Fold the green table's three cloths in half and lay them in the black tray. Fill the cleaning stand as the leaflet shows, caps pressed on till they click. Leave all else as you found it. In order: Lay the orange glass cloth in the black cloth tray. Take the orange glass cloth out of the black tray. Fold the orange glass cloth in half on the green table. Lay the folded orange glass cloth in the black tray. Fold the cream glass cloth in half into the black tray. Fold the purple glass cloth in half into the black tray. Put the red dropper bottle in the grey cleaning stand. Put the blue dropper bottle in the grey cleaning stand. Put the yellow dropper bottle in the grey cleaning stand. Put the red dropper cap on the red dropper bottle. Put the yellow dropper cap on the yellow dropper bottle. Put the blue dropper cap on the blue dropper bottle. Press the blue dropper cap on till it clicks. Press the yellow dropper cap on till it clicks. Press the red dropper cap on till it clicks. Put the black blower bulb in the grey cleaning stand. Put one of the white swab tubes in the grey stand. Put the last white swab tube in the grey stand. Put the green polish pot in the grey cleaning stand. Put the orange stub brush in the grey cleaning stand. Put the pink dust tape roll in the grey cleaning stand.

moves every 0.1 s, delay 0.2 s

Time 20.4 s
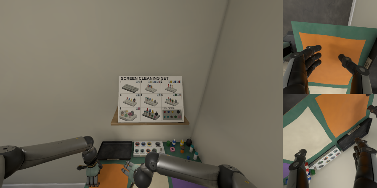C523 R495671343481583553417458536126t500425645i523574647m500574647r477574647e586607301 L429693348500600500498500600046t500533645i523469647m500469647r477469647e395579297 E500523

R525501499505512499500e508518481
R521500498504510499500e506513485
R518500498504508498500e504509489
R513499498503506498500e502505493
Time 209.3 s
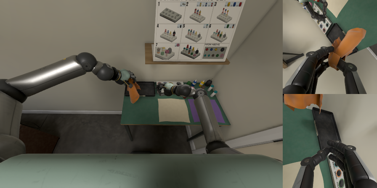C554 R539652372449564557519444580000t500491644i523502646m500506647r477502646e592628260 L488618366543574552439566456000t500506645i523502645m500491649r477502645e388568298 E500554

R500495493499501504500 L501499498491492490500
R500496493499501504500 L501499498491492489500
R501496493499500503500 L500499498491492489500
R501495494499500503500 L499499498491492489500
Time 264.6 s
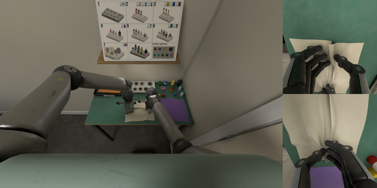C554 R521690349500600502500498600000t500481643i523496645m500498646r477496645e554631263 L481690348500600500499500600015t500519643i523472646m500486645r477497645e432570319 E500554

Li500505500
Lt500498500m500502500r500502499
Lt500498500i500506499
Lm500502500r500502499
Lr500502500
Lt500499500i500506500
Lt500499500m500501500
Lt500498500r500501500
Li500506499m500501500r500501500
Lm500501500r500502500
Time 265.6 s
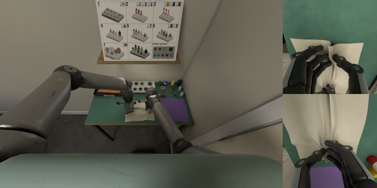C554 R521690349500600502500498600000t500481643i523496645m500498646r477496645e554631263 L481690348500600499499501600007t500515643i523474646m500490645r477501645e432570319 E500554

Li500506499m500502500
Lt500499500i500506500
Lt500498500
Lr500501500
Li500506499m500501500r500502500
L500501501t500498500i500507499m500502500
hold
Lr500501499
Li500507499
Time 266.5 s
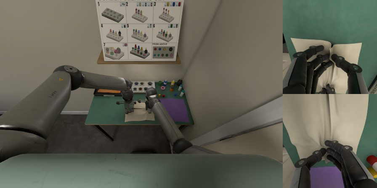C554 R521690349500600502500498600000t500481643i523496645m500498646r477496645e554631263 L481690348500600499499501600002t500513643i523476646m500493645r477503646e432570319 E500554

Lt500498499m500501500
Li500507499
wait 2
Lt500499500
hold
Lt500501500i500505499m500498500r500495501
Lt500506502i500504500m500492501r500485502
Lt500509502i500503500m500488501r500480502
Lr500483501
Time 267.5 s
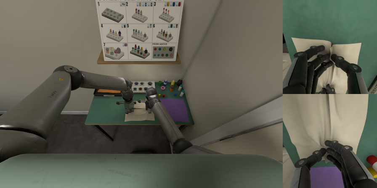C554 R521690349500600502500498600000t500481643i523496645m500498646r477496645e554631263 L481690348500600499499501600001t500512643i523478646m500493646r477503645e433570319 E500554

Li500504500r500488500
Lt500504501i500505500m500496500r500492500
Li500506500m500497500r500496500
Lt500504501i500506500r500499500
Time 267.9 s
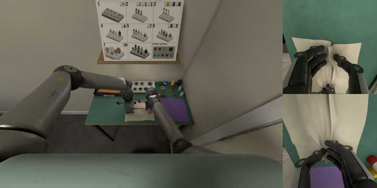C554 R521690349500600502500498600000t500481643i523496645m500498646r477496645e554631263 L481690348500600500499500600018t500518644i523477647m500483646r477484646e432570319 E500554

L500499501500500500500i500507499m500499500
L500498501500500501500i500507499m500501500
L500498500t500501500i500503499m500501500
Lt500499500i500498500
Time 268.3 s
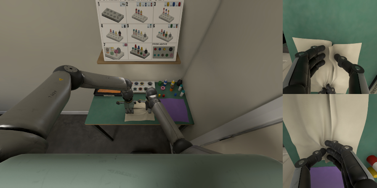C554 R521690349500600502500498600000t500481643i523496645m500498646r477496645e554631263 L481690348499600499499501600023t500521645i523481647m500480646r477480646e433570319 E500554

L501498498
hold
hold
Li500499500
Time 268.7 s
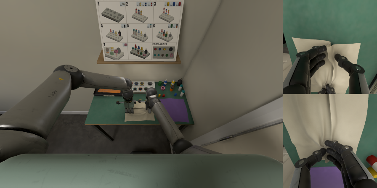C554 R521690349500600502500498600000t500481643i523496645m500497646r477496645e554631263 L481689348499600499499501600023t500521645i523482646m500481646r477481646e433569319 E500554

hold
L500499499
hold
L500499497
L500499495
L500499495
L500500496
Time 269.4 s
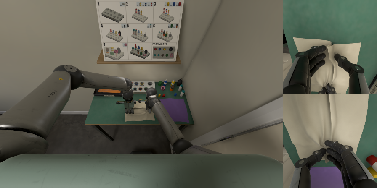C554 R521690349500600502500498600000t500481643i523496645m500497646r477496645e554631263 L481689347499600499499501600022t500521645i523481646m500481646r477481646e433569319 E500554

L500502497
L500503498
hold
hold
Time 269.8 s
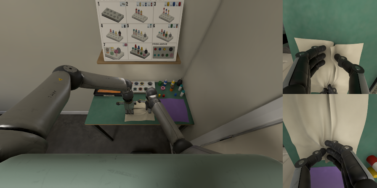C554 R521690349500600502500498600000t500481643i523496645m500497646r477496645e554631263 L481690346499600500499500600022t500521645i523481646m500481646r477481646e432570319 E500554

hold
Lt500497500i500503500m500503500r500503500
Lt500495500i500505500m500505500r500504500
Lr500504500
Lt500495500i500505500m500505500r500504500
Lt500500499i500505500m500505500r500504500
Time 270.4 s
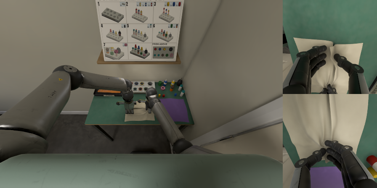C554 R521690349500600502500498600000t500481643i523496645m500497646r477496645e554631263 L481690346499600500499500600017t500519645i523484647m500484646r477483646e432570319 E500554

L500501497t500500499i500505500m500505500r500504500
Li500505500m500505500r500504500
Li500505500m500505500r500504500
Lt500501500i500505500m500505500r500505500
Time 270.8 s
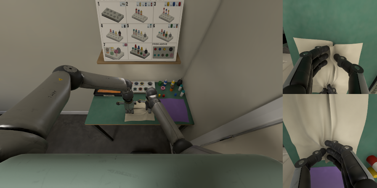C554 R521690349500600502500498600000t500481643i523496645m500497646r477496645e554631263 L481690346499600500499500600012t500519645i523489647m500489647r477488646e432570319 E500554

Li500505500m500505500r500505500
Li500505500m500506500r500505500
Li500506500m500506500r500505500
Lm500501499r500505500
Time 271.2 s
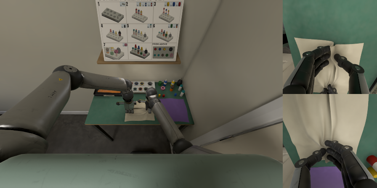C554 R521690349500600502500498600000t500481643i523496645m500497646r477496645e554631263 L481690346499600499499501600009t500520645i523494647m500493647r477493647e432570319 E500554

Lr500505500
Lt500498499i500502499m500504498r500501499
Lt500494498i500503498m500506498r500502498
Lt500490497i500505498m500507498r500504498
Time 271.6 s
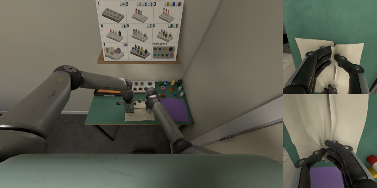C554 R521690349500600502500498600000t500481643i523496645m500497646r477496645e554631263 L481690346499600499500501600008t500520645i523499647m500495646r477497647e432570319 E500554

Lt500490497i500504498r500504498
Lm500504499
Li500503499
Lm500505498
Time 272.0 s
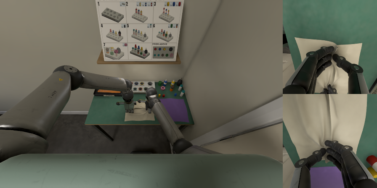C554 R521690349500600502500498600000t500481643i523496645m500497646r477496645e554631263 L481690346499600499499501600000t500515643i523503645m500498646r477500645e432570319 E500554

Lr500501500
Lt500493498
hold
Lr500501500
Lm500506498
Lt500493497
R501497499 L500497499t500494498
R501491498501500500500 L500491499501500500500m500506498
R500485497502500500500 L500485500502500499500
R500479497502500500500 L500479500503500499500t500495498i500499500m500506498
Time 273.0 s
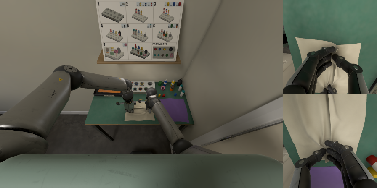C554 R521690349500600502500498600000t500481643i523496645m500497646r477496645e554631263 L481690346499600499499501600000t500515644i523505644m500498646r477501645e432569319 E500554

R500476498504499500500 L500476500505500499500
R500476500506499500500t500499502i500504502m500503501r500504502 L499475502506500500500
R500476502507500500500t500500502 L500476502507500500500
R500476504508500500500t500501502i500508501m500507501r500507501 L500476503508500500500
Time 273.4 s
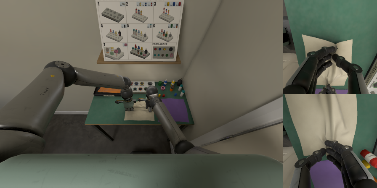C554 R521681348500600506499494600000t500481643i523496645m500497646r477496645e557632261 L481682346500600505499495600000t500515644i523504644m500498647r477502645e427564319 E500554

R500477505509500500500t500503501 L500476505509500500500e493484500
R500478506509500500500t500504500i500504500m500504500 L500477505509500500500e494484500
R500479508509500500500t500505500 L500479506510500500500e494486500
R500479510510500501500t500505500 L500480509511500500500
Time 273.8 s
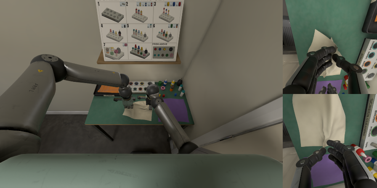C554 R521671350500598518499482598003t500481645i523502646m500502646r477502646e562632260 L481671349500599517500483599000t500515644i523504644m500498647r477502645e423557319 E500554

R501481511510500500500t500505500 L500481510510500500500
R500483511509500500500t500505500 L500483511510500500500
R500488510507500500500t500505500 L500488510508500500500
R500493505t500505500 L501494504504500500500
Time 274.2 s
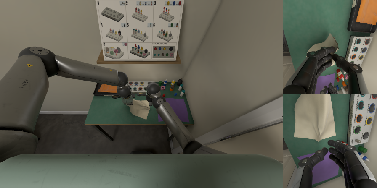C554 R521662355500595533499467595000t500486645i523504646m500504646r477504646e567632262 L481661353500595532500468595000t500515644i523504644m500498647r477502645e420551318 E500554

Rt500505500
Rt500502499i500499500m500498500r500499500
R500499499t500503498m500497499 L500499499
Rt500503498
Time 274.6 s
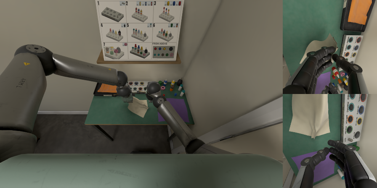C554 R521658358500592538499462592000t500490645i523504646m500506647r477504646e569631264 L481658356500592539500461592000t500515644i523504644m500498647r477502645e420549318 E500554

hold
Rr500499500
hold
hold
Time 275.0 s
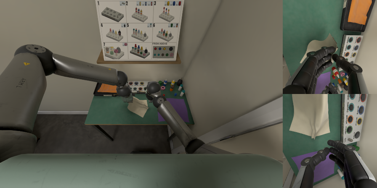C554 R521658358500592538499462592000t500491645i523503646m500506647r477503646e569631264 L481658356500592539500461592000t500515644i523504644m500498647r477502645e420549318 E500554

hold
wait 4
Re501498506
hold
Re501497509
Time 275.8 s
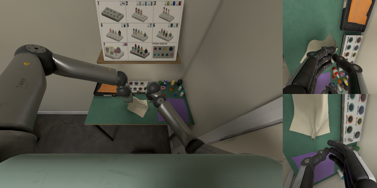C554 R521658358500592538499462592000t500491645i523503646m500506647r477502646e569631264 L481658356500592539500461592000t500515644i523504644m500498647r477502645e420549318 E500554

hold
Re499496510
Re499495512
R501499499e498495512
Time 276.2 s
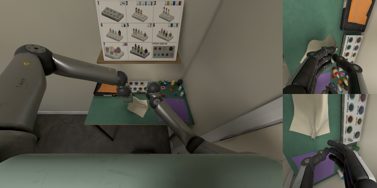C554 R521658358500592538499462592000t500491645i523503646m500506647r477502646e570630266 L481658356500592539500461592000t500515644i523504644m500498647r477502645e420549318 E500554

Re497495511
Rt500502499i500501500m500498499r500501500
R500501498498501502500t500493500i500511501m500508500r500511501
R501503496496502504500t500479501i500522501m500522500r500525501
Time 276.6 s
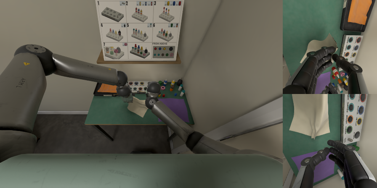C554 R521658358500592538499462592000t500491645i523503646m500506647r477502646e570628271 L481658356500592539500461592000t500515644i523504644m500498647r477502645e420549318 E500554

R501505495495502506500t500473500i500525500m500527500r500529500
R501506495494502507500t500477500m500522500
R500507495494503507500i500516499m500514499r500515499
R500508496494503507500i500510500
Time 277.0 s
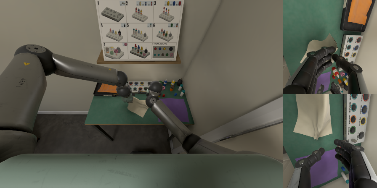C554 R521660357494594532504468595036t500473646i523523647m500526647r477526647e566629268 L481658356500592539500461592000t500515644i523504644m500498647r477502645e420549318 E500554

R500509496494503507500r500504500
R499509496494502507500
R497509496494502507500
R496508496495502507500
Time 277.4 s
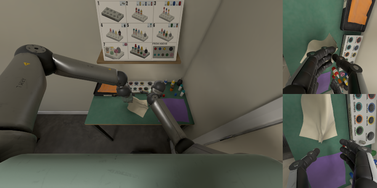C554 R521664355484596524511478597055t500463645i523535647m500536646r477536646e557631264 L481658356500592539500461592000t500515644i523504644m500498647r477502645e420549318 E500554

R498504497
hold
hold
hold
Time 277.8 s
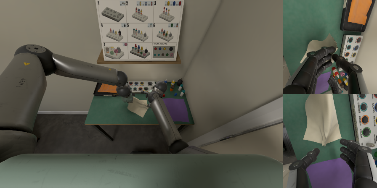C554 R519668354477596518514485598056t500463645i523535647m500536646r477536647e549630262 L481658356500592539500461592000t500515644i523504644m500498647r477502645e420549318 E500554

hold
R500501499499501499500t500503500i500497500m500498500r500498500 L499501499
R499503499498502497500t500501500i500499500m500499500r500499500 L497504499499500500500
R499505499496504495500t500509499i500496500m500496500r500496500 L495506500497500500500
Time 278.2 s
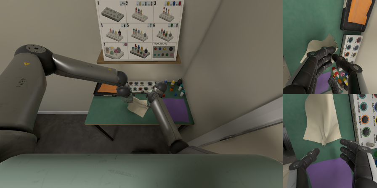C554 R519668354478596518514485598055t500463645i523535647m500536646r477536647e549630262 L481658356500592539500461592000t500515644i523504644m500498647r477502645e420549318 E500554

R499506498495505493500t500501500i500498500m500499500r500499500 L494508501496500500500
R499508498495505493500t500503500i500497500m500496500r500496500 L493508501497500500500
R498509498495505494500t500509498i500494499m500495499r500495499 L493508501497500500500
R497509498495505494500t500501500i500499500m500499500r500499500 L494508500497500500500
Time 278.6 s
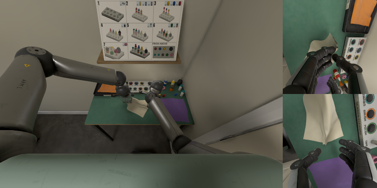C554 R519670354487598513519489598049t500467645i523532647m500534646r477534647e554629267 L478662356500594534500466594000t500515644i523504644m500498647r477502645e419551318 E500554

R496510498495506495500t500499500m500499500r500499500 L494509500497500500500
R495511499495507496500 L494509500497500500500
R493511499496506497500 L495508500496500500500
R493509498497504498500 L496506501
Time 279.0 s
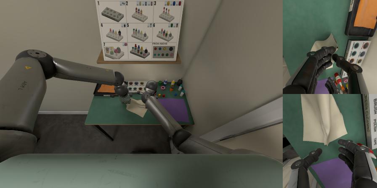C554 R517676353497600506527495596044t500469645i523530647m500531646r477531646e554627273 L475666357500595530500470595000t500515644i523504644m500498647r477502645e417553317 E500554

R496506498497503499500 L498504500499500500500
R498503498 L499502499499500501500
R500500499500501500500
hold
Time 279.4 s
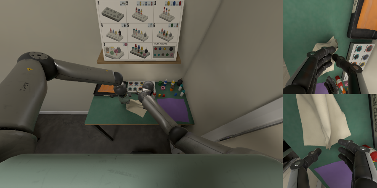C554 R515679353500600501533499594045t500468645i523531647m500531646r477531646e550625276 L474669357500596526499474596000t500515644i523504644m500498647r477502645e417555317 E500554

hold
hold
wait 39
Re500501497
Re501504494
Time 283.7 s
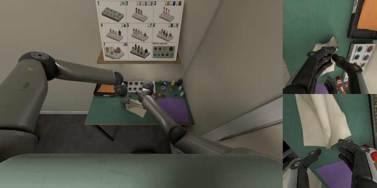C554 R515680353500600501534499594045t500468645i523531647m500531646r477531646e550625276 L473669357500597526500474597000t500515644i523504644m500498647r477502645e418555317 E500554

Re501504493
Re501503493
Lm500506498
Re499503494
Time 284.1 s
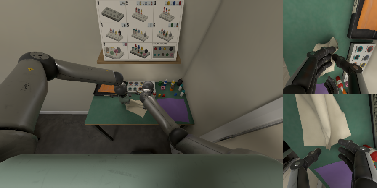C554 R515680353500600501534499594045t500468645i523531647m500531646r477531646e551626274 L473669357500597526500474597000t500515644i523504644m500498647r477502645e418555317 E500554

R500499499
Re499502495
R500499499
R499501499
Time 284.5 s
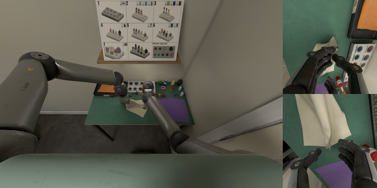C554 R515680353500600501534499594045t500468645i523531647m500531646r477531646e551627271 L473669357500597526500474597000t500515644i523504644m500498647r477502645e418555317 E500554

R497504500
R496507499500501500500
R495509499501502500500
R495509499501502500500
